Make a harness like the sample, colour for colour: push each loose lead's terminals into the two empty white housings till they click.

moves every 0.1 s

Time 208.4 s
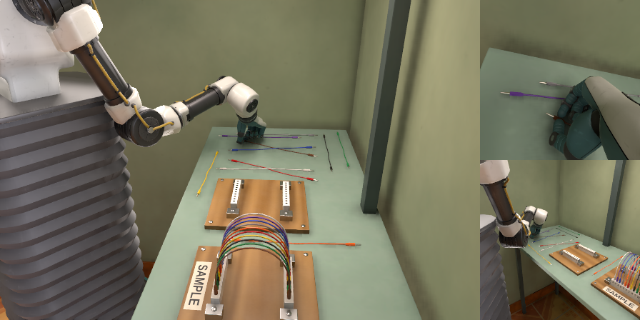C526 R502636555480597511548500588000t518535606i519554608m506543574r490540566l478539560e436592483

Rt501508496i502493495m500500499r500500499l501500499
Rt502518491i503486490m500500497r500500497l501500497
Rt503521488i503484487
R498498500m500500497r500500497l501500497
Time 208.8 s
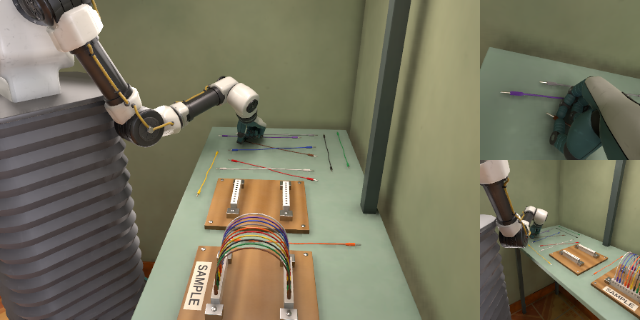C526 R502636555480597511548500588000t518537605i520552607m506543572r490540564l479539557e436592483

R499494500t503521487i504482486m500500497r500500497l500500498
R499490500t503520488m500500497l500500498
R499486500t502516491i503485489m500500497r500500497l500500498
R499488500t501511494i503489492m500500497l501501498
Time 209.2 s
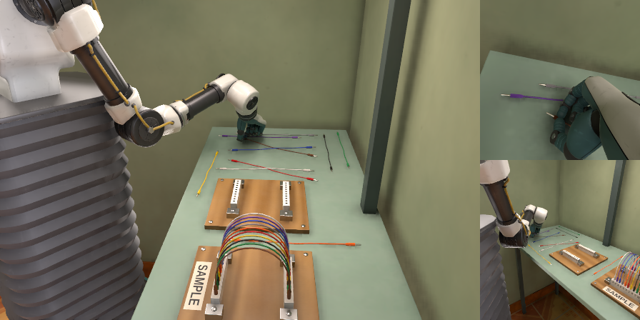C526 R502633555480597511548500588000t518537606i519552608m506544568r490540560l479539555e436592483

Rt501510495i502490493m500500497r500501497l501501498
R499497500m500500497l500501498
Rm500500497r500501498
hold
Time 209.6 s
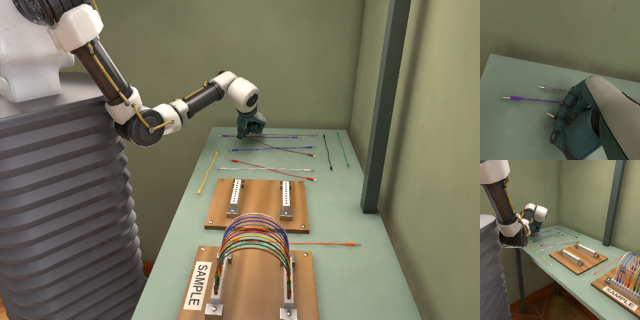C526 R502632555480597511548500588000t518537606i520552608m506544564r490541558l479541552e436592483

Rm500501498r500501499l500501499
hold
R498498499
Rm500501500r499501499
R499498499
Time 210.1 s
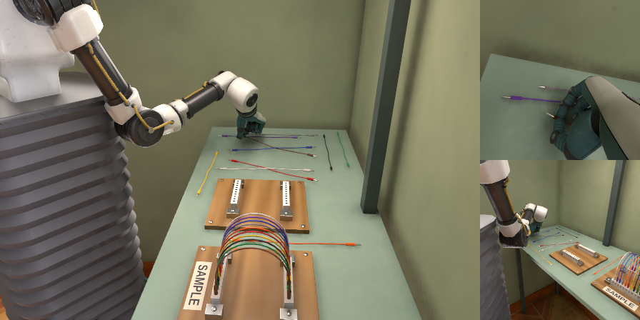C526 R502632555480597511548500588000t518537606i520552608m506545563r490542556l478542551e436592482

hold
R499498500
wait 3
R499484501501500498500
R500469502503501495500
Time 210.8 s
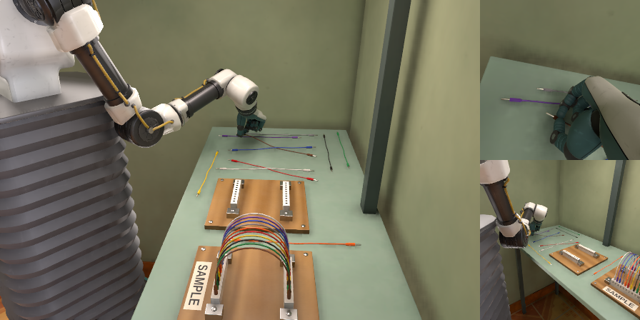C526 R502628555482598512548498587000t518537606i520552608m506545563r490542556l478542551e436592482

R499455502505501492500
R498449501506502489500
R499444501508502487500
R499444500509503487500t501512493i502487491r500501500
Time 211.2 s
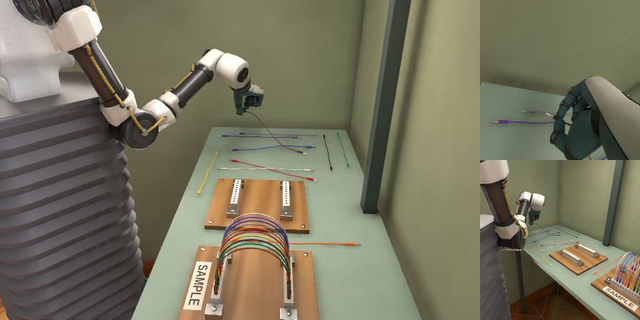C526 R502608556498598522549482585000t518537606i520552608m506545563r490542556l478542551e433593482

R500443499509503487500t501515491i503485489
R501444498508504487500t502517489i504484487
R503446495508505488500t502516490i503484487
R505452491506505489500t502512493i503487491m500500499r500501499l500500499
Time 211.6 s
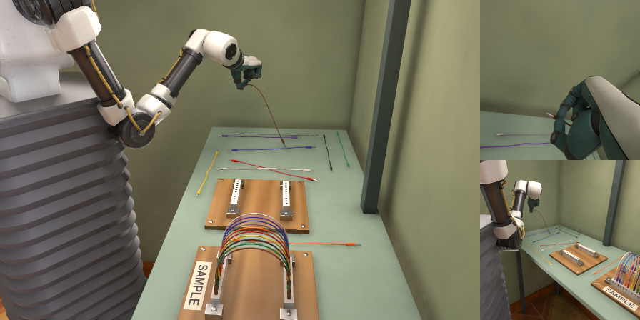C526 R504588555514594531550466580000t517537606i519552608m506545563r490543556l478542551e430593484

R510462482502506489500t501511493i503488491
R514473474498507489500t501509495i502490493
R518486466494507489500
R521493460490508489500m500500501
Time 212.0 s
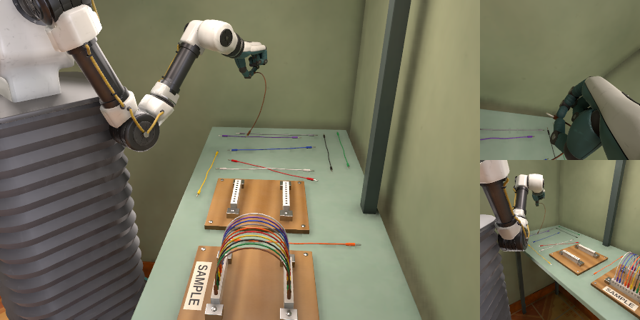C526 R512576543534590526551459576000t518537606i519552608m506545562r490544555l478542550e434593479

R524497456487509489500
R524499456486509490500
R524500457485509491500
R524500457484509491500
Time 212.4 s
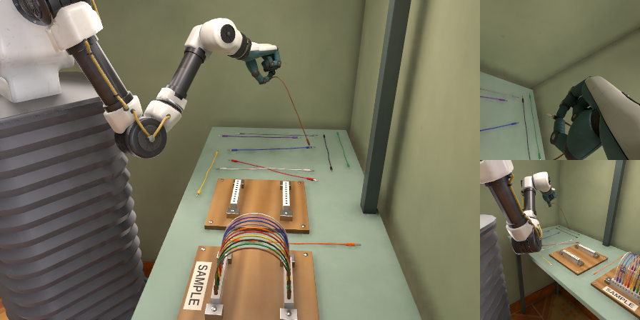C526 R523576524548588503555467576000t518537606i519552608m506545563r490544555l478542550e441593466

R524500457484508491500
R523500457484508491500
R523500457484509492500
R523500458484509493500
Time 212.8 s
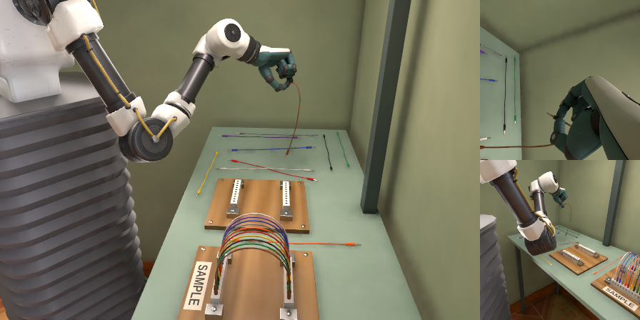C526 R533577505556580478561477576000t518537606i519552608m506545563r490544555l478542550e447590453

R524500458483509493500i502489492l500500501
R525499457483509493500
R525499457483509494500
R524501457483509495500
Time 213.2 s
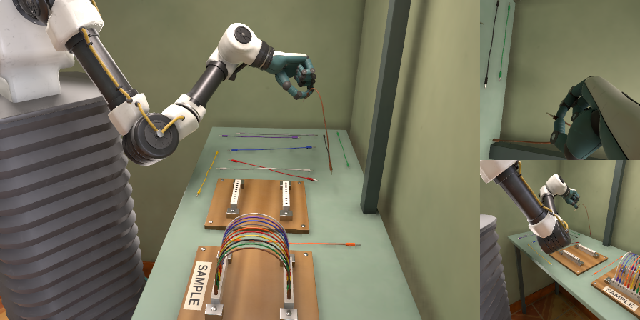C526 R544577486558566453569489572000t518537606i519552608m506545563r490544555l478542551e452584442

R523503458484508495500t501511494
R520506460485508496500t501509495
R513514467488506497500
R504523475491505497500
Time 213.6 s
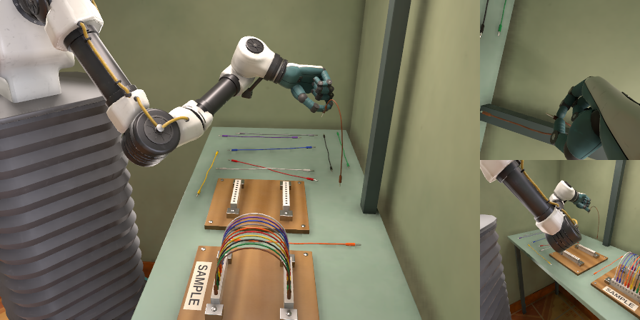C526 R551580472556554438575498566000t518537606i519552608m506545563r490544555l478542551e455580433

R491532483494504498500
R481538488497503499500
R470538488498503499500
R463533485498504499500
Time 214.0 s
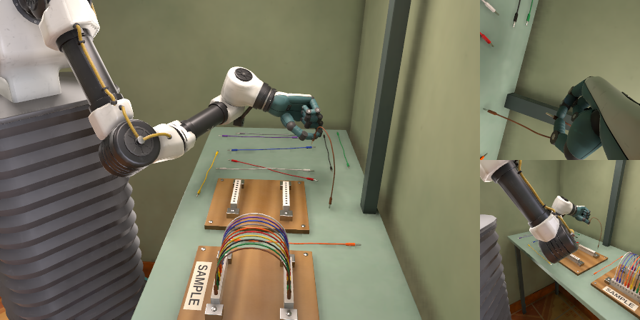C526 R543596464554549431579501562000t518537606i519552608m506545563r490544555l478542551e445583428

R457526483497506499500
R454522481497507499500t501512493i503487490l501500500
R452518480497507499500t501514492i503485488
R452515479497507498500t502517490i504483486
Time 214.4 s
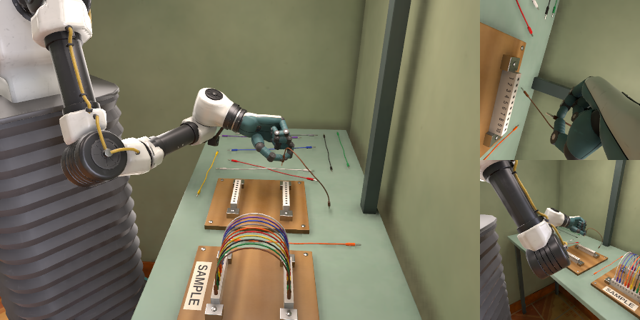C526 R524605456548545425584501555000t517537606i519552608m506545563r490544555l478542551e430586421

R454513480496506496500t502519488i504481484
R456513481495504496500t503521486i505480482
R458513484494503496500t503522485i505479481
R462513487493502496500
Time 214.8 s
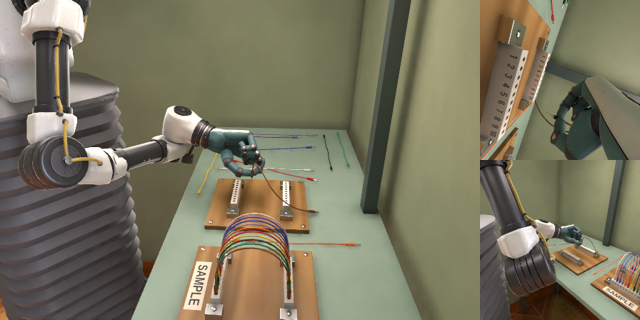C526 R506610448546537420587500550000t517538606i519552608m506545563r490544555l478542551e413585416

R469514490493501496500
R476514492494500497500t503520487i505480482
R486514494t502516490i504483486m500500499l500500499
R493513496498500500500t501511494i503487490m500500498r500501499l500501499
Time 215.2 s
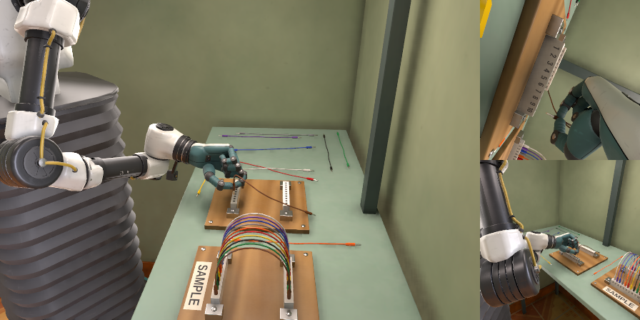C526 R497616444548530417587500550000t517538606i519552608m506545562r490544555l478542550e401584416

R499510498t501509496i503489492m500500499r500500499
R500507499
R500503501t501509495m500500501r500499500l500499501
hold
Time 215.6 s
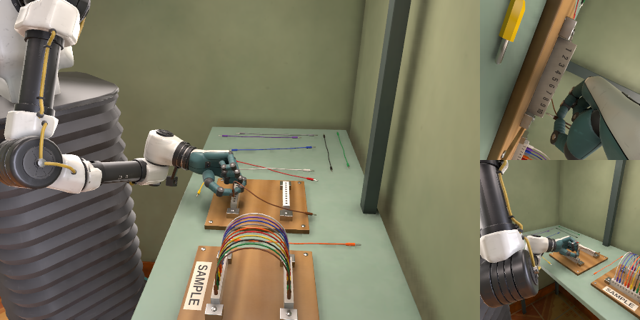C526 R497619444547529417587500550000t517537606i519552608m507545562r490543555l478542550e401584416

R500499501
hold
hold
hold
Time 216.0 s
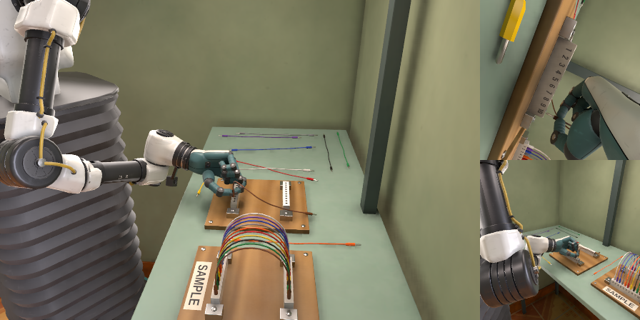C526 R497619443547530417587500550000t517537606i519552608m507545562r490543555l477542551e401584416

hold
R501499503
hold
hold
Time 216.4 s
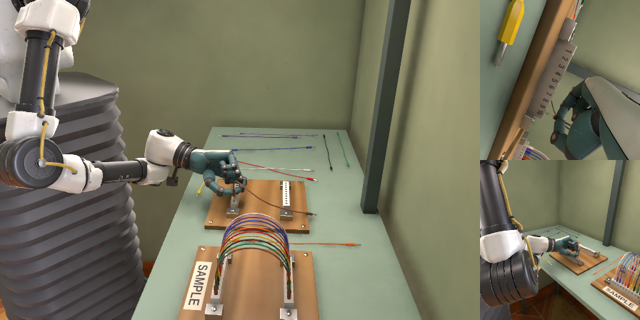C526 R497619444547529417587500550000t517537606i519552608m507545562r490543555l477542551e401585416

hold
hold
hold
hold
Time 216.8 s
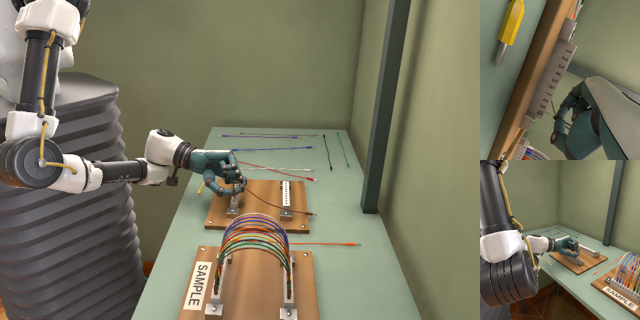C526 R497619444547529417587500550000t517537606i519552608m507545562r490543555l477542551e401585416

hold
hold
hold
hold
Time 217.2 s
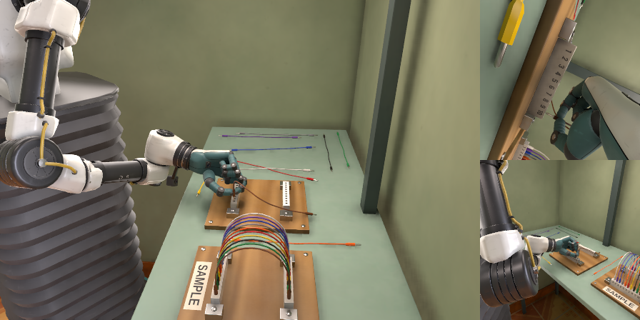C526 R497619444547530417587500550000t517537606i519552608m507545562r490543555l477542551e401585416

hold
hold
hold
hold
hold
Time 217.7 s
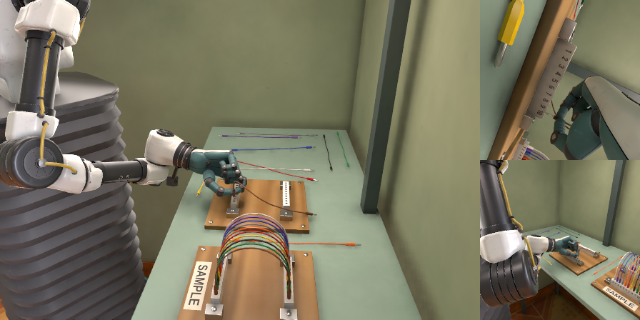C526 R497619444547529417587500550000t517537606i519552608m507545562r490543555l477542551e401585416

R501498501500499500500
hold
R501500502
R500502502
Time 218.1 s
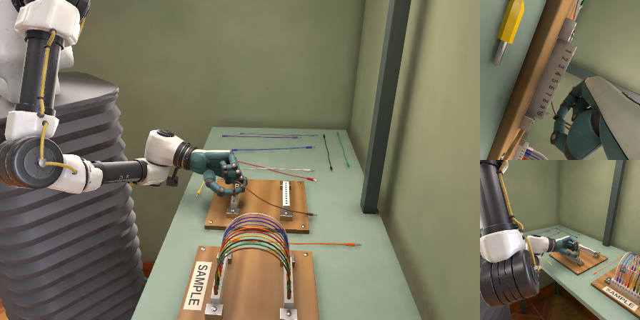C526 R498619444548530418586500550000t517537606i519552608m507545562r490543555l477542551e401584416

R500502502
R500502501
R500501501
hold
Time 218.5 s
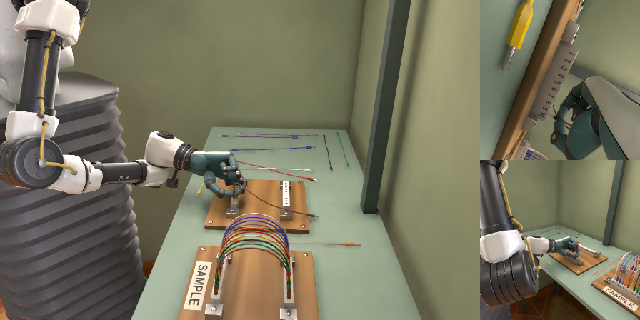C526 R498620444548530418586500551000t517537606i519552608m507545562r490543555l477542551e401585417

Rt500510495i503488490r500500501l501500500
Rt501513493i504486488
Rt501515492i504484486
Rt502517490i505482484
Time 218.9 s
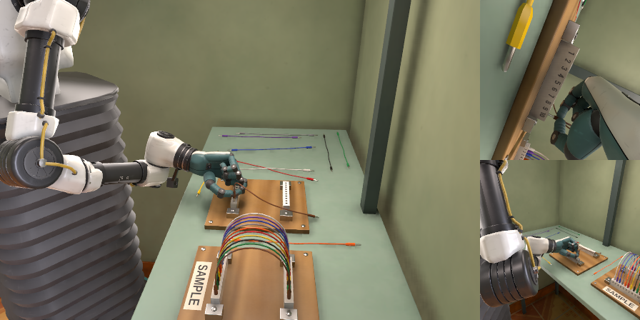C526 R498620444548530418586500550000t517537606i519552608m507545562r490543556l478542551e401585417

R500500502t502520487i505479481
R500502502502500501500t503521486i506479480
R500504503503500502500
R499505502503500501500
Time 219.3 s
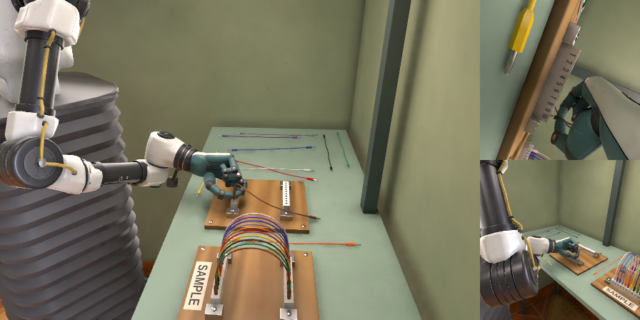C526 R498621444548532418586500550000t516538605i519552608m507545562r490543556l478542551e401585417

R499504502502500501500
hold
R500502502
hold
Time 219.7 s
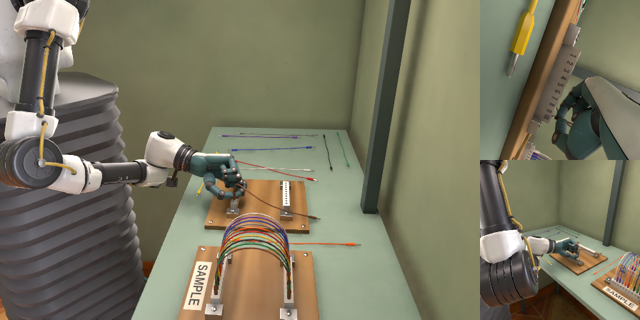C526 R497622444548534419586500551000t516538605i519552608m507545562r490543556l478542551e401585416

Rt504520488i506478479
hold
hold
R500500502t503516491i504482484
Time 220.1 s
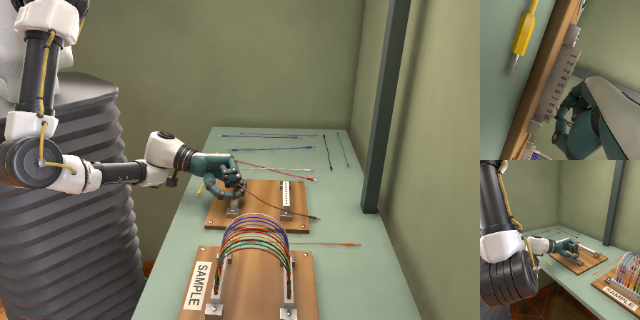C526 R497622444548534419586500551000t516538605i519552609m507545562r490543556l478542551e401585416

R501499502t501505497i501493495
R501498501t500499500i500501500
R501496501t500497500i500503500
R500492501501500500500t500495500i500506500
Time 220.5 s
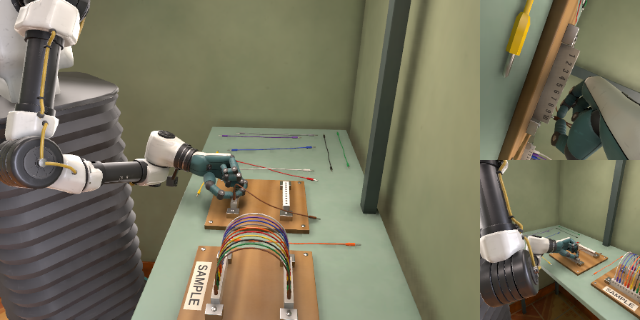C526 R498621444547534419586500551000t516536605i519554608m507545562r490543556l478542551e401585416

R500487500t501494501i499509500m500499505r500498504l500498504
R499486500501500501500t501496501i499506499m500499506r500499503l500499503
R499489500t501501501i499502500m500500506r500498507l501498506
R499493501m500500506r500500504l501499504
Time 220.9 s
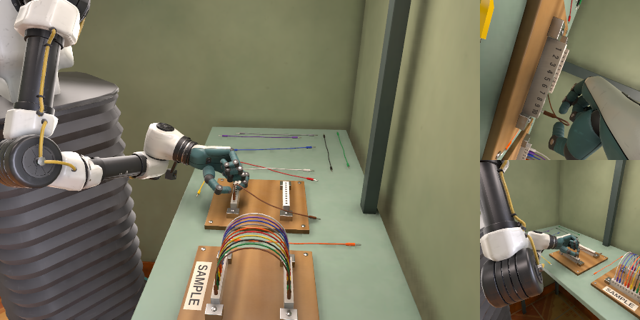C526 R497617444547536420586500551005t517532606i518561608m507544569r490541562l478539556e402583414

Rm500500502r500500504l500500503
Rm500500502r500500502l500500502
Rm500500502r500500502
hold
Rt501504500i501494499m500499503r500499502l501500501
hold
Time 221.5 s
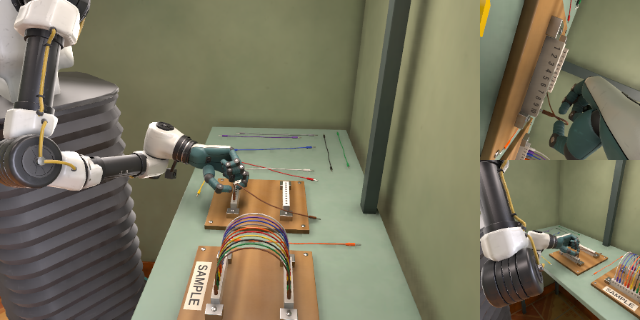C526 R497617444547536419586500551002t517534606i518559608m507544573r490541565l479539559e402583413

Rt500503500i501495500
Rt500502500i501495500
hold
Rt500502500i500495499
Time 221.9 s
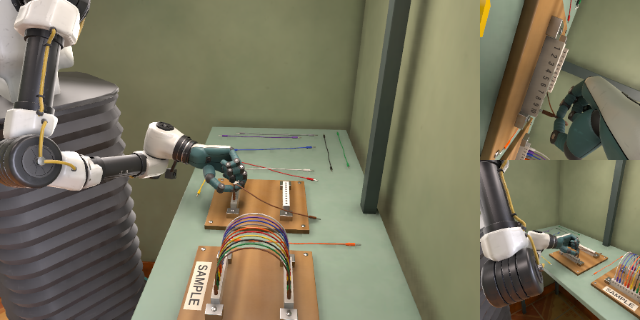C526 R497617444547536419586500551000t518538606i519552608m507543574r490540566l479539559e402583414

Rt500503500i500495499
R499499502t500504500
R499500502500501499500t500502499i500499499
R500501502t501510494i502491493m500500499r500500499l500500499
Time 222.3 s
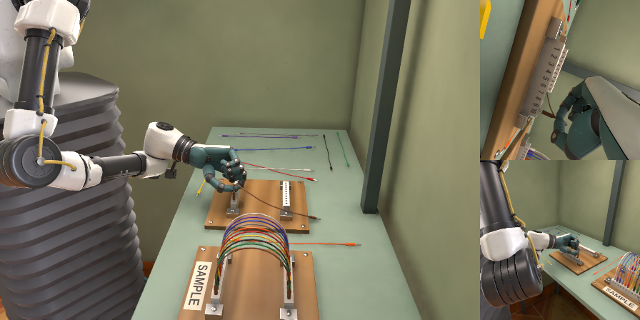C526 R497617444547536419586500550000t517539608i519551609m507543574r490540566l479539559e402583414

R500503501t503519487i504483486m500500497r500500497l500500497
R500505500t504525481i506477480
R500507500m500500497r500500497l501500497
R500509499500500501500m500500497r500500497l501501498
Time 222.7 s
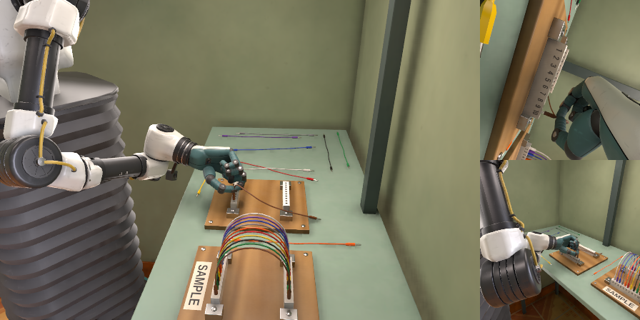C526 R497618444547535419587499550000t517541606i519550607m507543571r490540563l479539556e402583415

R500510499m500500497l501501498
R500508499m500500497r500500497l500500498
R499509499m500500497l500500498
Rm500500497r500500497l500500498
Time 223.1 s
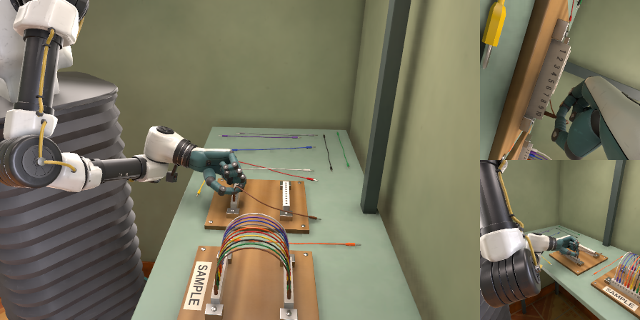C526 R497619444547535419587499550000t517541606i519551607m507543567r491540560l479540554e402584415

Rm500500497l500501498
Rm500500497r499501498
Rm500501498l500501499
R499508499t504522483i505479482
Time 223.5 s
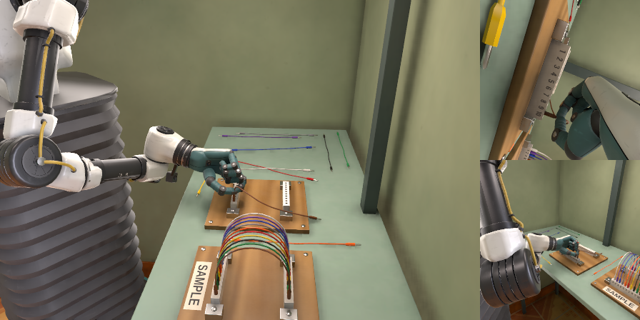C526 R497619444547535419586499550000t517541606i519551607m507544564r490541557l479541552e402584415

R499504499t503516489i504485488m500500502r500500501l500500501
R500500500t501502498i500500497m499500504r500500504l501498503
R500497501t501492500i499511500m499499509r500500508l500499504
R499494503t500489502i498513501r500500507l500499504
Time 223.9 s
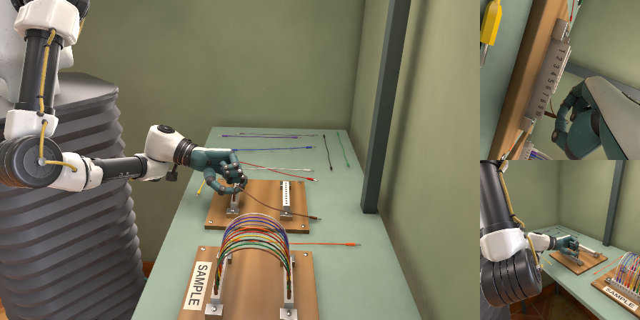C526 R498619444547536419587500550000t517539605i519554606m506543568r490540561l479540554e402583415

R496491508t501488502i498512501m500500505
R493488514t500495500i499505500m500500502r500500502l500500502
R495487519500502499500i500501500m500500502l500500502
R501487519502505499500t500502499i500499500
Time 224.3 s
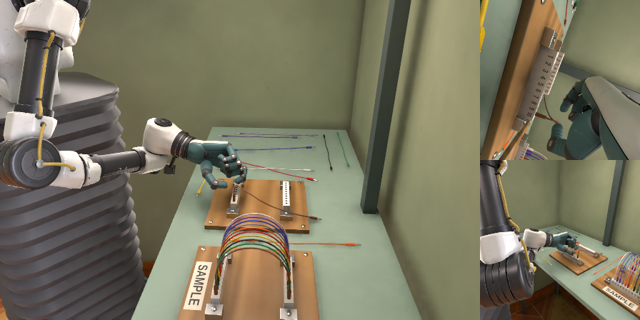C526 R496616447546536419587500550010t518529607i518565607m506543573r490540566l478540557e399586419

R514492515503509500500t500501500l501500502
R525497510504512500500i500499500
R534501505505515499500
R539501502506517499500
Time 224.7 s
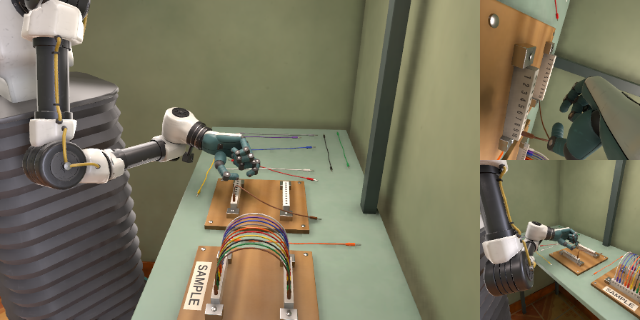C526 R504614452533540415594496534008t518530606i518564608m506543574r490540566l479539559e409593431

R539500499507518499500
R537500498507519500500
R534500497506519501500
R533501497506519502500
